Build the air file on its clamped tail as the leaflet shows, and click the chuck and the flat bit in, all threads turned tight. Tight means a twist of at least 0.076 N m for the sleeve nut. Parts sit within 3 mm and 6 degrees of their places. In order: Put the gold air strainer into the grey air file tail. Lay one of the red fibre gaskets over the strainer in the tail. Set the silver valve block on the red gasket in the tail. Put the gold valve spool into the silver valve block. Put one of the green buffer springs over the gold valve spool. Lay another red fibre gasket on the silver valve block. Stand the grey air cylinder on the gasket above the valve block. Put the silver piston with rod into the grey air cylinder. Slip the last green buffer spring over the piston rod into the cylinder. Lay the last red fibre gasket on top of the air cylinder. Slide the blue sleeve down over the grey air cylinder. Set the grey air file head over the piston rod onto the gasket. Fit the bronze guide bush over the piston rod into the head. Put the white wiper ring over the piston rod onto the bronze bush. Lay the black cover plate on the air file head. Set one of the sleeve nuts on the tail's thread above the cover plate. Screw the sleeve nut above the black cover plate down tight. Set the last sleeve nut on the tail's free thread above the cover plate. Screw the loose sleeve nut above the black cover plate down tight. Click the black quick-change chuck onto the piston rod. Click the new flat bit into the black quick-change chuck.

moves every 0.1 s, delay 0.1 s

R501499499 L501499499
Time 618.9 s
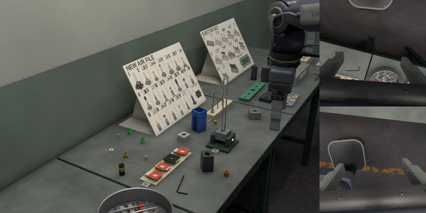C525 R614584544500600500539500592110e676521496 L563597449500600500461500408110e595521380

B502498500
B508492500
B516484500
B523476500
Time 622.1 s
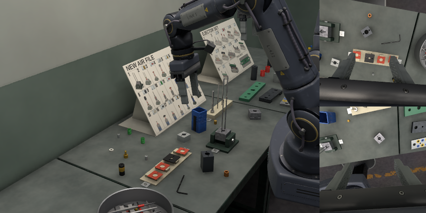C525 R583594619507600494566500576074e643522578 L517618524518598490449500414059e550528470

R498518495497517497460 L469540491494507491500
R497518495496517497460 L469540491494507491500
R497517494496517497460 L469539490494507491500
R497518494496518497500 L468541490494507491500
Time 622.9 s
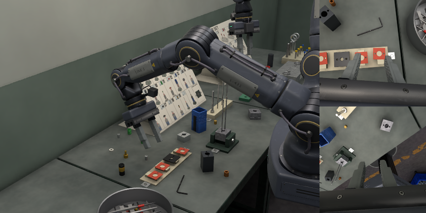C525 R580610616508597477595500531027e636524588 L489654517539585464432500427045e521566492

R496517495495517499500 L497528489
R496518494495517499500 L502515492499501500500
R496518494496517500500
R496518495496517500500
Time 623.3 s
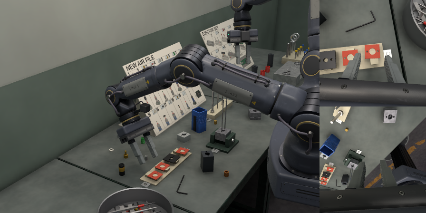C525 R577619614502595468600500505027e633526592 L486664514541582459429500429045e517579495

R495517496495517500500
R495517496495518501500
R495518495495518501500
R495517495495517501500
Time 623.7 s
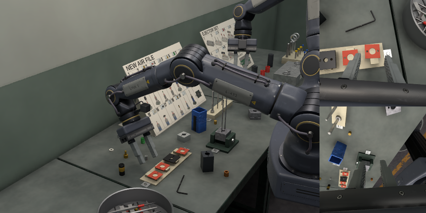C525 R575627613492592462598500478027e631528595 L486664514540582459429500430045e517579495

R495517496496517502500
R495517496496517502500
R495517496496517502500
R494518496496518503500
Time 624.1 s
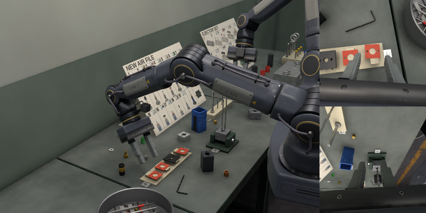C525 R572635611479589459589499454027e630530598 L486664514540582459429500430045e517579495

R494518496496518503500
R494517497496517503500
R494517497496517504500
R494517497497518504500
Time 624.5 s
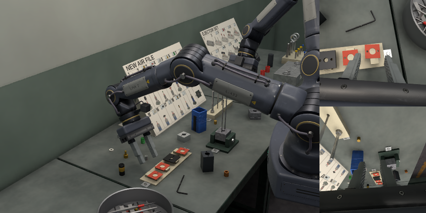C525 R569643610464585461573499432027e630532602 L486664514540582459429500430045e517579495

R494517497497518504500e504509513
R494517497497517504500
R495517498497517504500
R495517498498518505500
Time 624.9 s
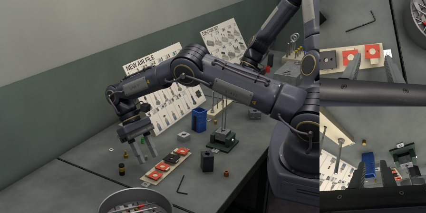C525 R566651609450581469552499415027e631536607 L486664514540582459429500430045e517579495

R494517499498518505500
R495518499498517505500
R494518499499516504500
R491519497500512503500
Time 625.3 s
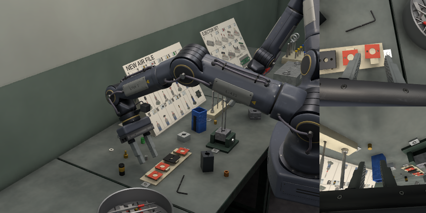C525 R564659609438576481528500404027e637544616 L486664514540582459429500430045e517579495

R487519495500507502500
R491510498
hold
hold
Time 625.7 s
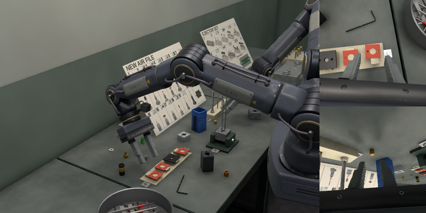C525 R560666609435574487519500402027e651565627 L486664514540582459429500430045e517579495

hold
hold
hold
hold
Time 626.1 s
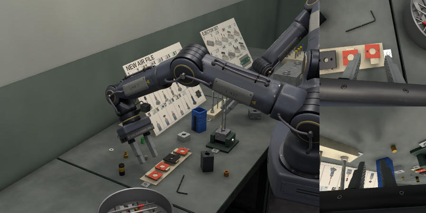C525 R560666609434574487519500402027e651565627 L486664514540582459429500430045e517579495

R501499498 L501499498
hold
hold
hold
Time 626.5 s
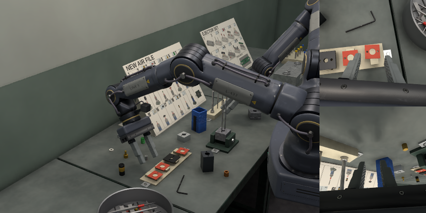C525 R560666609434574487519500402027e652566627 L486664514540582459429500430045e517579495

R503498494500495500500
R505497489500490500500 L501499499
R506494487500486500500
R508494485500484500500
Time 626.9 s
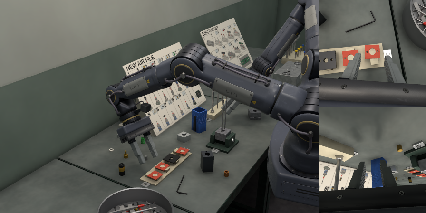C525 R561665606436574481529500404027e643557625 L486664514540582459429500430045e517579495

R509494484500482500500
R510495484500482500500
R510495485500482500500
R509497484500484500500
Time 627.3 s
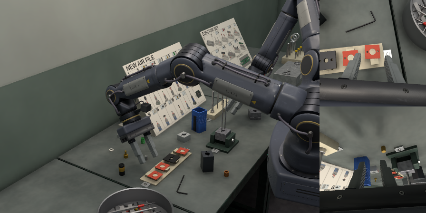C525 R564662599443574464553500415027e631548619 L486664514540582459429500430045e517578495

R502504484500488500500
R495511485500493500500
R495509491
R498503497
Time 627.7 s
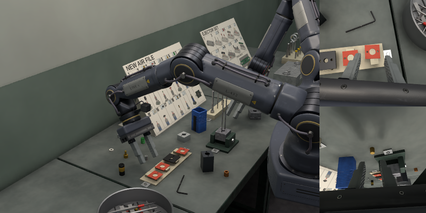C525 R564665593449574456566500425027e626549620 L486664514540582459429500430045e517578495

hold
hold
R496506495
R491514491
R488519488
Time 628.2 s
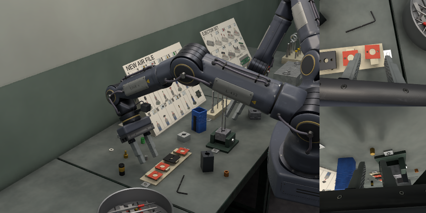C525 R563667592449574456566500424027e625552622 L486664514540582459429500430045e517578495

R488519487
R491515489
R494509493
R497504496
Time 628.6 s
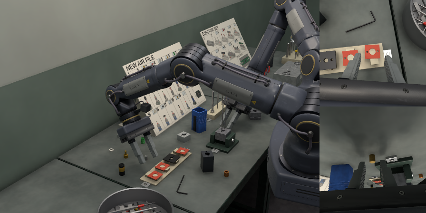C525 R558675588449574456566500425027e622562628 L486664514540582459429500430045e517578495

hold
hold
R501499499500500500481
hold
hold
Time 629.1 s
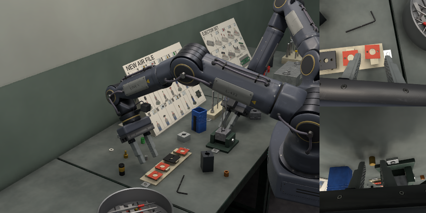C525 R557676587449574456565500424027e621564629 L486664514540582459429500430045e517578495

hold
hold
R500499500500500500496
hold
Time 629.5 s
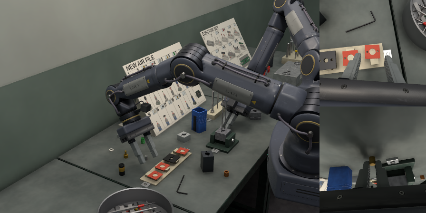C525 R557676587449574456565500424010e621564629 L486664514540582459429500430045e517578495

R501499499
hold
hold
hold
R500484499
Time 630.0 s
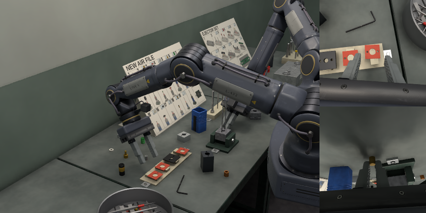C525 R557676587449574456565500424010e621563628 L486664514540582459429500430045e517578495

R500468498
R500458493500498500500
R499453489500497500500
R498448486500496500500
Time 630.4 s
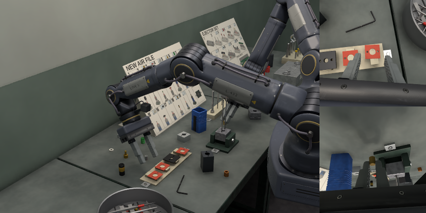C525 R557664586450574456566500425010e621551621 L486664514540582459429500430045e517578495

R498447485500495500500
R498448485500495500500
R498449484500495500500
R497450481499495500500
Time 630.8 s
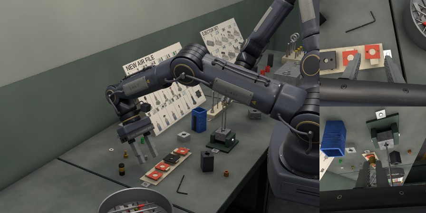C525 R555642581453575453571500429010e625532601 L486664514540582459429500430045e517578495

R496453476499493500500
R495471467500490501500
R494491461500488501500
R495516472499491500500
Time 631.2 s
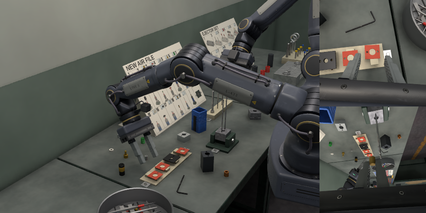C525 R553623570458574448578500438010e632525589 L486664514540582459429500430045e517578495

R498535489e471516527
R501543498e471522532
R502544500
R501544499
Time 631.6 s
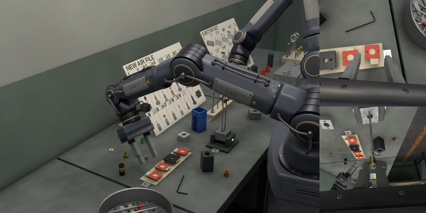C525 R552636563463574444583499444010e622531599 L486664514540582459429500430045e517579495

R501542500
R501537500
R501530499
R501517499
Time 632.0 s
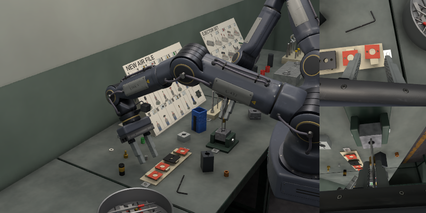C525 R552654563463574444583499444010e612544613 L486664514540582459429500430045e517578495

hold
hold
hold
R501503499 L501502498500497500503
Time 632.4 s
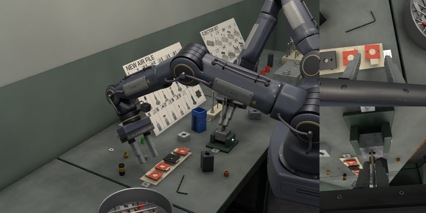C525 R552659563462574444583500444010e610549616 L486664514540582459429500430045e517578495

R501507499 L502504497500493500500
R501508499 L502506496500492500500
R501507499 L503508495501492500500
L508516492
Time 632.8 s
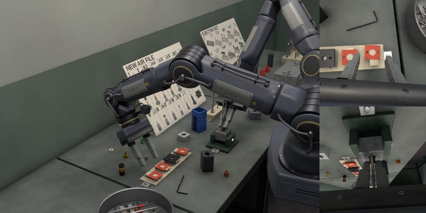C525 R552661563463574444583499444010e609552618 L486665513544582462435500424048e516579494

R501501499 L513522490500498500500
L513519491500499500500
L509512493
L504506496
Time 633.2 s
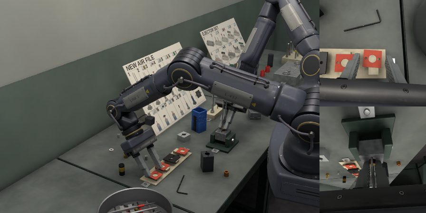C525 R552663563462574444583500444010e609553619 L491673509546582465439500421048e515580491

hold
hold
L501499500500500500486
hold
hold
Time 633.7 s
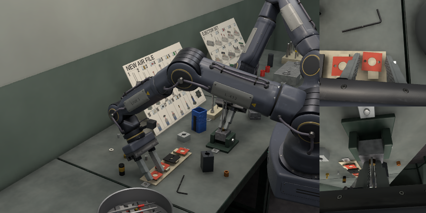C525 R552663563463574444583500444010e609553619 L491675509546582465439500421048e515580491

hold
L501500499
hold
L501500499500500500496
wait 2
R501499499500500500511 L503485500
L506471504
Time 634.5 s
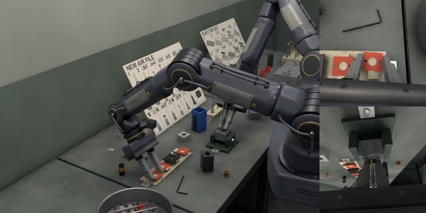C525 R552662563462574444583500444010e609553619 L491675509546582465439500421037e515580491

L516466514
L526468523500499500500
L530468527
R501498501 L532468529
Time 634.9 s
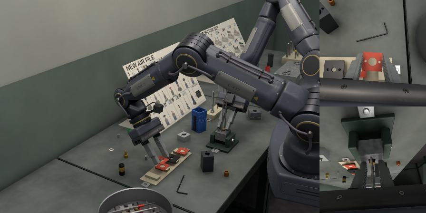C525 R552662563463574444583500444021e609553619 L498662514545582465439500421037e519569492

R507492510 L532469529500499499500
R512486520501499500500 L532469529
R511482526501495500500 L531470528500498500500
R507480530501491500500 L532469528
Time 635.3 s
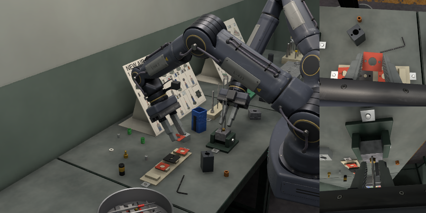C525 R555659567463574444583500444021e613548617 L512649527546582466440500420037e527558495

R503480533501486500500 L532469528
R500481533501483499500 L531469528500499500500
R498481533501482499500 L532471529
R498481533502482499500 L533472530500499499500
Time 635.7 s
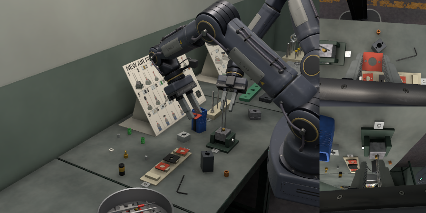C525 R557651582474575439592500461021e614541610 L526635539546582466442499419037e535551499

R498482532502483499500 L534477531
R498481532501483500500 L536482532501499500500
R498481532501483500500 L537490533501498500500
R498482531502483500500 L536498531
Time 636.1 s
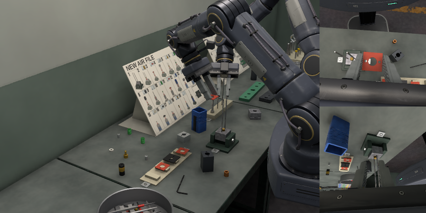C525 R556643597492577436599500487021e612542611 L542625553547582467443500418037e543548505

R498484527502485500500 L526510523
R499488520501489500500e494509506 L514518511500499500500
R500494509 L505513503
R500498502
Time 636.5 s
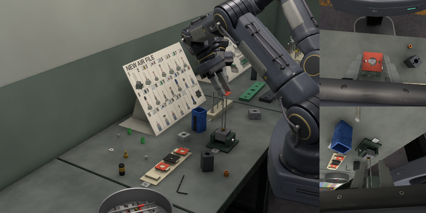C525 R556636609506578438600500509021e608545613 L554628563548582467444500417037e547551512

hold
hold
R501499499
hold
L501502498
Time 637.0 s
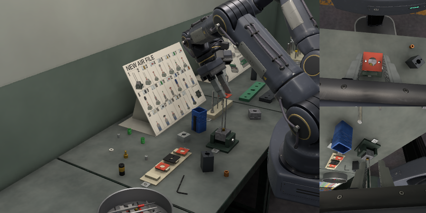C525 R556636610506578438600500510021e608546613 L554630563548582468444500417037e547551513

L501507498500501500500
L500514498
L500520499
L501530498
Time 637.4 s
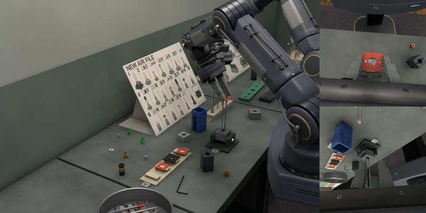C525 R556636610506578438600500510021e608546613 L554633563548582467444500417037e546553514

L501540498
L500545499
L501548499
L501540499
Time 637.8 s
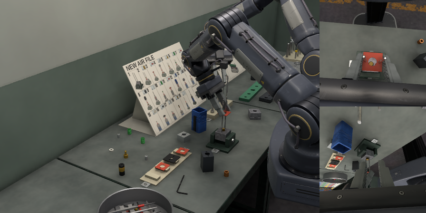C525 R556636610506578438600500510021e608546613 L554649563548581467444499417037e544560518

L500528499
L500517499501500500510
hold
L501501499
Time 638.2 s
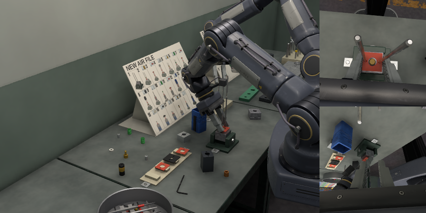C525 R556636610506578438600500510021e608546613 L554663563548581467444500417037e542568521

hold
hold
R500499498
hold
hold
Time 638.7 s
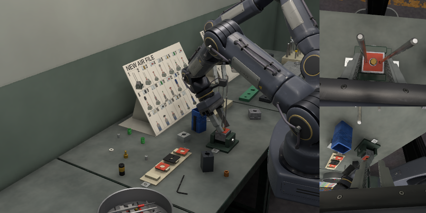C525 R556636610506578438600500510021e608546613 L554663564548582468444500417047e542568521

hold
L489494503
R499499497500499500532 L477488507500498500500
R490499491501495500500 L473488501500491500500
R479500483503491501500 L473494492499485500475
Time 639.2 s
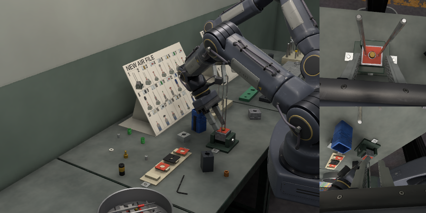C525 R555636610507578438599500510021e608546613 L549661566548582468445500417047e541570522

R469501475504487501500 L472497487500482499500
R466502472504485501500 L473499486500482499500
R464506471504484502500 L473499486500482499500
R465511473504484502500 L474499487500483499500
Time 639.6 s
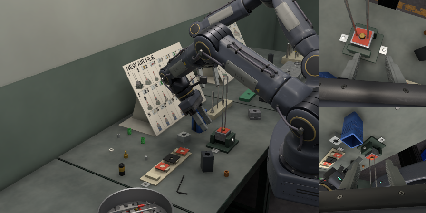C525 R543636601517581444596500529053e597549610 L536659562556581481467500405043e533569514

R466517473504484502500 L473499486500482499500
R467522474504484502500 L472499486500482499500
R468526475504484503500 L472499486500482499500
R470530477504485503500 L472499486500482499500
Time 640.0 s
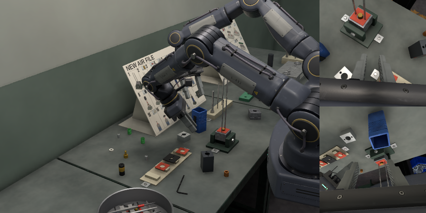C525 R527644591528584454586500551053e580558605 L524659557560580496494500400022e527569505

R472531478503485503500 L472499486500482499500
R474531479503486503500 L472500486500482499500
R486528483502491503500 L472500487501482499500
R499523488501496502500 L472499487501482499500
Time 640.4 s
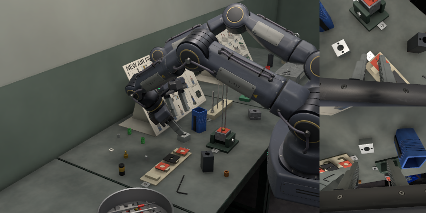C525 R514657582534587465572500569053e565571597 L511659551560579513521499402022e521569497

R504513494 L472498487500482499500
L471499487500482499500
R501500500500500500500 L472500487501483499500
L471500486501482499500
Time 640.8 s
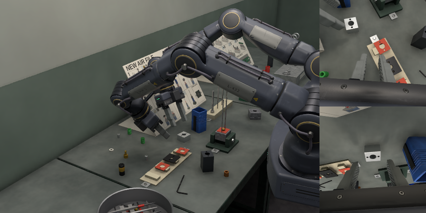C525 R513664578534588467570500572053e562574595 L498659546556577529547499412022e517571488

L471499486501482500500
L470499487501482500500
L470499487501482499500
L471500486501482499500
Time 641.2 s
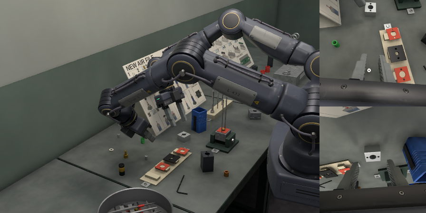C525 R513664578534588467569500572053e562574595 L485659541547576545569500428022e514572481

L471499486501482500500
L470499486501482500500
L470499486501482500500
L472501488501483500500
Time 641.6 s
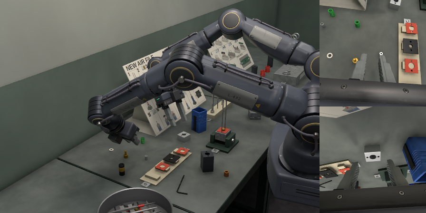C525 R513664578534588467569500572053e562574595 L471659536534575557586500449022e512574474

L482507497501487500500
R501499500 L493513506500493500500
L499510507500497500500
hold
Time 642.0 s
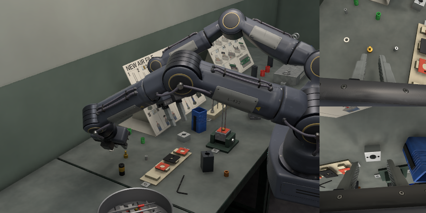C525 R513664578534588467569500572053e562574595 L462662534523574563594499467022e511577472

hold
hold
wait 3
L502499501
hold
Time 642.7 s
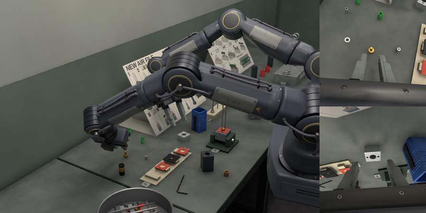C525 R513664578534588467569500572053e562574595 L462663535522574563595500468022e511577473

hold
hold
R505508498500501500500
R509517495
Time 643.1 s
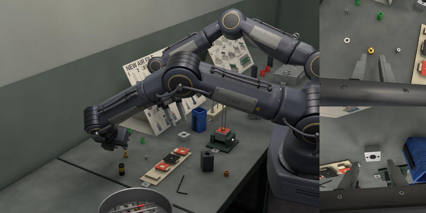C525 R513664578534588467570500572053e562574595 L462663535522574563595500468022e511577473

R511522492500501500500
R510522491e499510504
R508517493
R506511495
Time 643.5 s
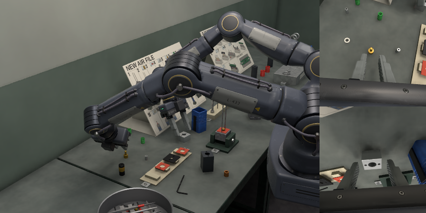C525 R517674575534588467571500571053e562576596 L462663535522574563595500468022e511577473

R503505498
R501501500
hold
R501499500500500501479
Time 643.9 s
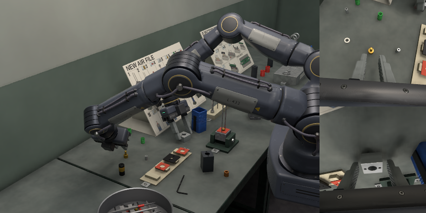C525 R518676574534588467571500571053e562578597 L462663535522574563595500468022e511577473

hold
R501499500500500500500
hold
hold
